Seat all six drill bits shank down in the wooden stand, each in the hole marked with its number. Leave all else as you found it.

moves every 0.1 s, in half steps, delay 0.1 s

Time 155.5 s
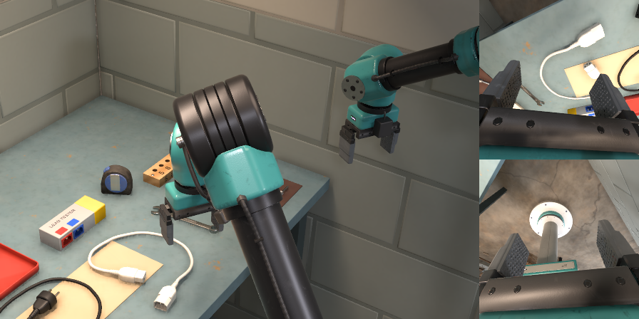C533 R577705579500600499590500544094 L489724533500600500410500455094

hold
L502498509500502500500
L502496523500504500500
L505490546500508500500
L506484572500512500500
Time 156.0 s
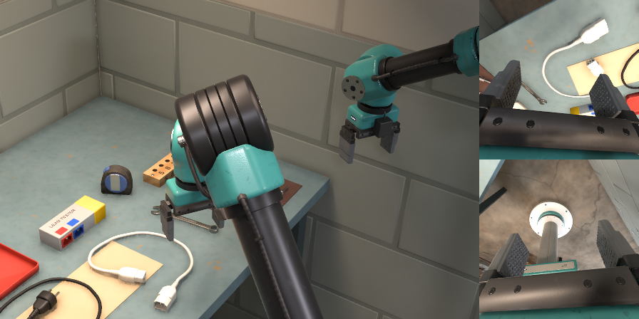C533 R577705579500600499590500544094 L489723538500600500409500458094

L509480593497516500500
L509480603497518500500
L510478604500520500500
L511478606502520499500
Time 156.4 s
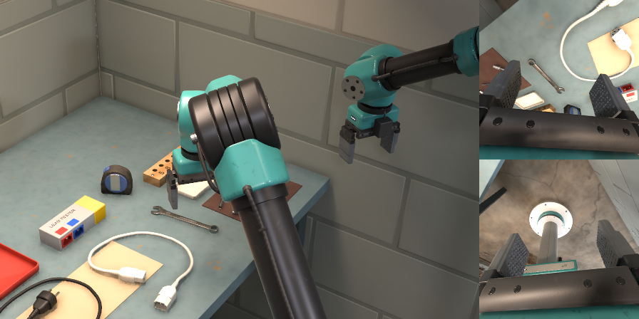C533 R577705579500600499590500544094 L491718559500600499404500471094

L510480600500518500500
L508480598501518502500
L508484578503514500500
L504490549503508500500
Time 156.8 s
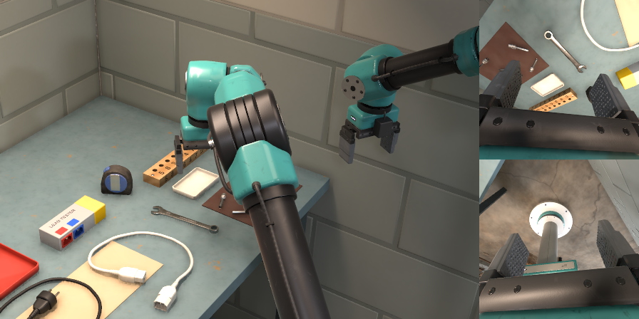C533 R577705579500600499590500544094 L493714580500600499401500483094

L502496526501504502500
L501498512
hold
hold
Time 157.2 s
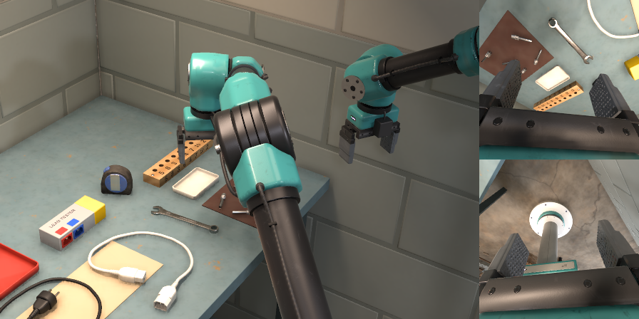C533 R577705579500600499590500544094 L493713583500600500401500485094

L500502500502502499460
L504508502502510496460
L508516507504524495460
L515532514507544490460
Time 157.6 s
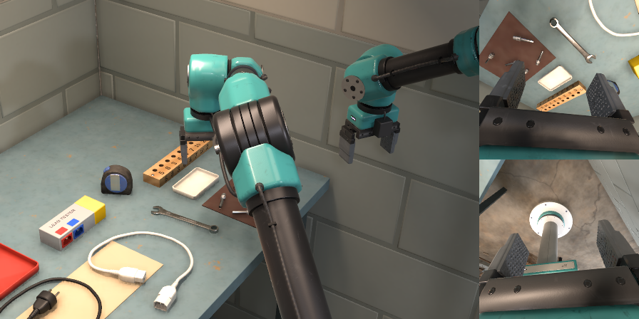C533 R577705579500600499590500544094 L494715584502600501400502494075

L522546516512562486460
L526554518515572484464
L529558519517576482500
L529558519517576482500
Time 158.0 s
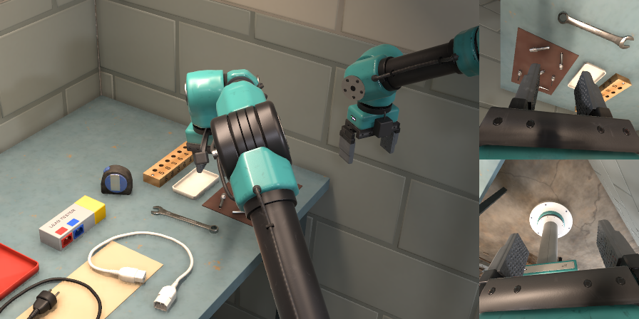C533 R577705579500600499590500544094 L500726588516598507411511544039

L530558517518578484500
L529558516521578484500
L529558516522578483500
L528556514521574484500
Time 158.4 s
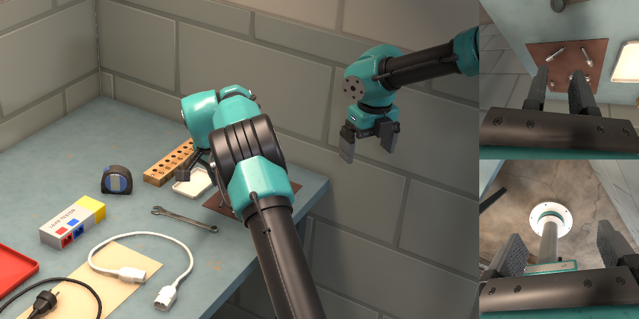C533 R577705579500600499590500544094 L506739592532594507452510587030

L525550514519568486500
L519538508517550490500
L511524504512532493500
L506510501
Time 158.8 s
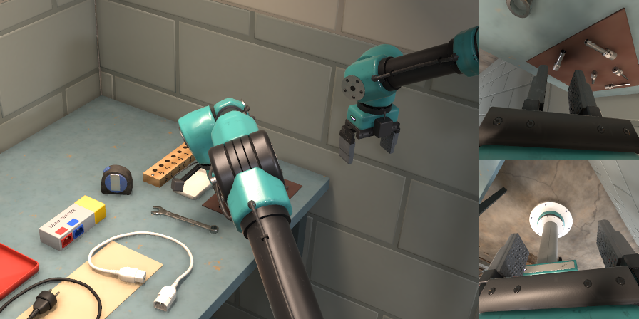C533 R577705579500600499590500544094 L510747594541591504490500599030

L501504502502504499500
hold
hold
L506512501
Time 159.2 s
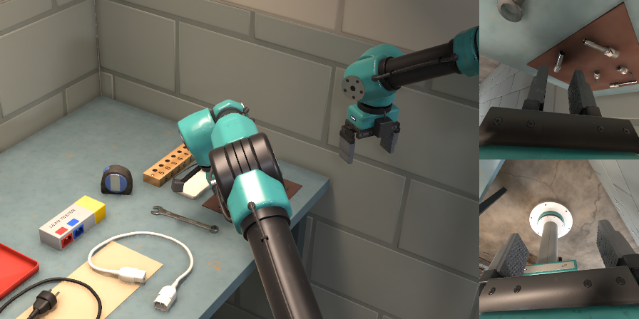C533 R577705579500600499590500544094 L511747594542591504492499600030

L511526502
L516534501497502500500
L514532502
L511524502
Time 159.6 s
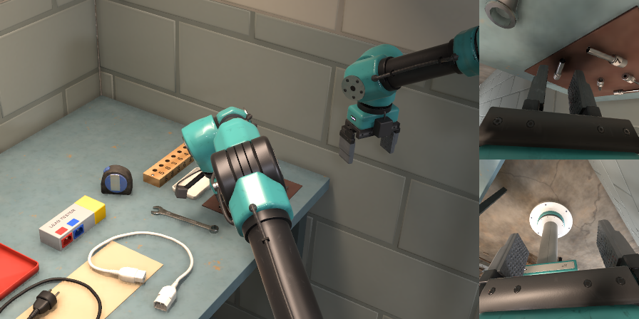C533 R577705579500600499590500544094 L513754594542591503493501600030

L507516500
L504510499
L503506500
hold
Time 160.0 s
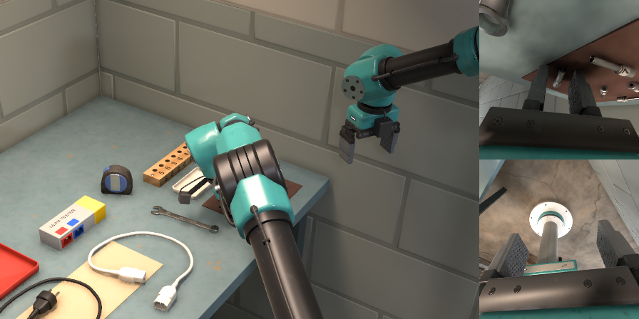C533 R577705579500600499590500544094 L514756594542591503493501600030

L500502500500500500470
hold
hold
L502502499
hold
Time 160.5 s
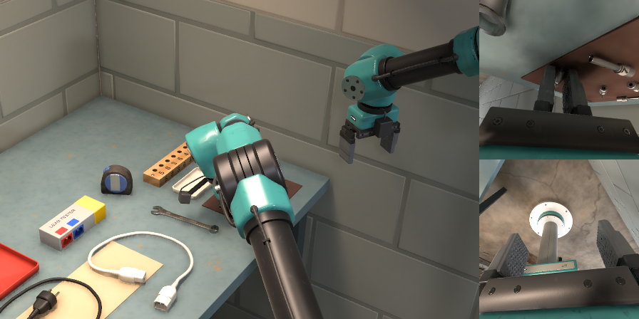C533 R577705579500600499590500544094 L514756594542591503493500600008

hold
hold
hold
L500484500
L497466502502502503500
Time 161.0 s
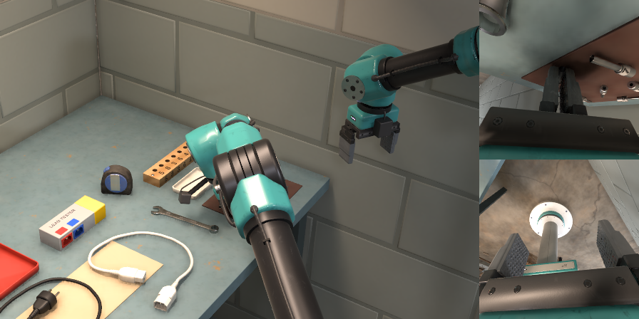C533 R577705579500600499590500544094 L515755594542591503493501600007

L476446518507506522500
L453438535513512545500
L434442549519518563500
L420458560520522574500
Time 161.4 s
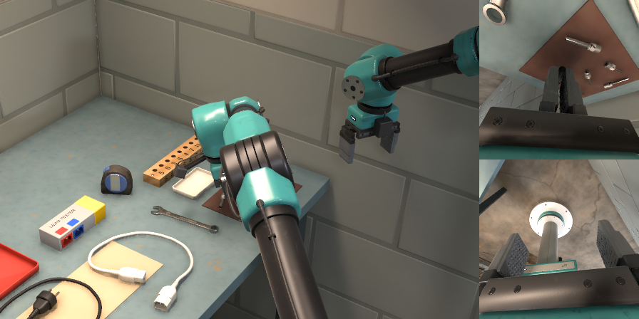C533 R577705579500600499590500544094 L505743600515598509502491600007

L419474562518522578500
L420480564518524578500
L423484564520524574500
L428490561520524570500
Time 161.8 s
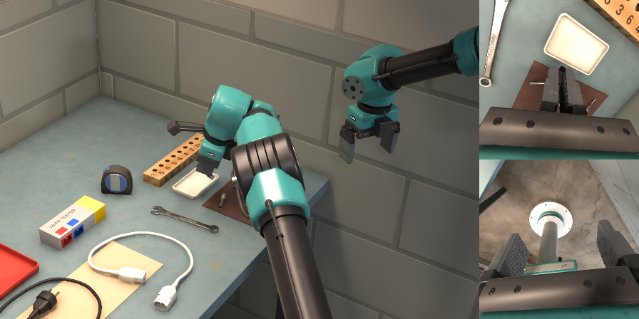C533 R577705579500600499590500544094 L486738615458587525529486595007

L433494557517524567500
L439498555515524564500
L442504553515526561500
L442516553517526557500
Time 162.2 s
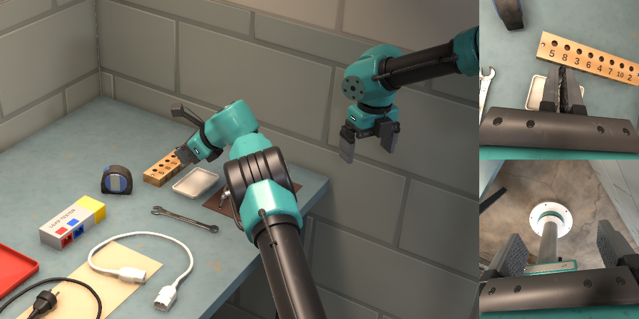C533 R577705579500600499590500544094 L474737625432562541547494588007

L447524549515524546500
L457528537509516528500
L471522521
L487512510
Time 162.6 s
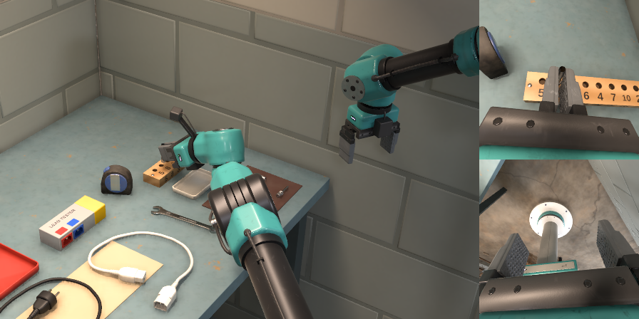C533 R577705579500600499590500544094 L465742633426543552558500582007

hold
hold
hold
L501506504
L500512507
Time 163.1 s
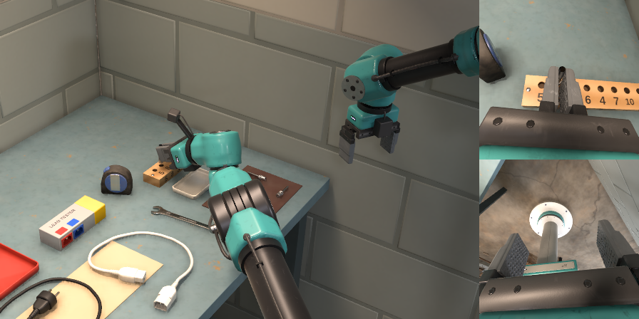C533 R577705579500600499590500544094 L465743633426542552558500582007

L502512506
L500508503501500502500
L500510500
L500510500
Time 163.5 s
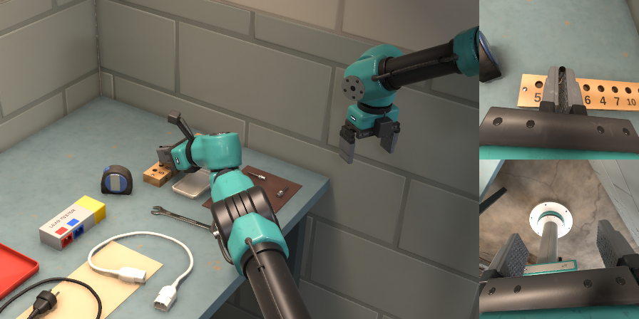C533 R577705579500600499590500544094 L465745635426542552558500582007

hold
hold
L500500500
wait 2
L500504500
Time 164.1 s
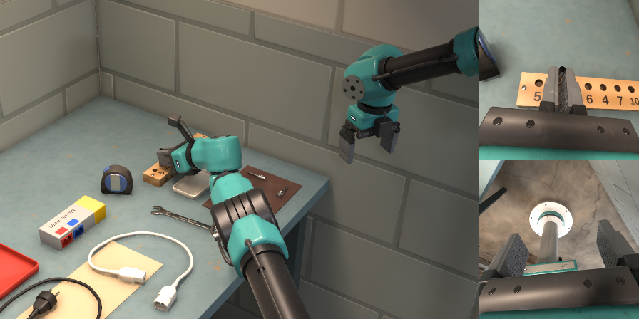C533 R577705579500600499590500544094 L465746635426542552558500582007

L500508500
L500510500
L500506500
L500504500
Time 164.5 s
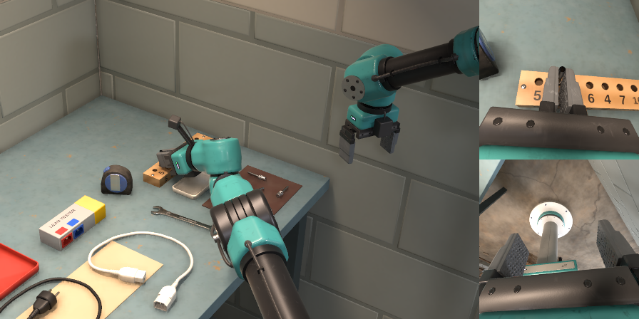C533 R577705579500600499590500544094 L465748635426542552558500582007

hold
hold
L500500500500500500510
L500500500500500500506
hold
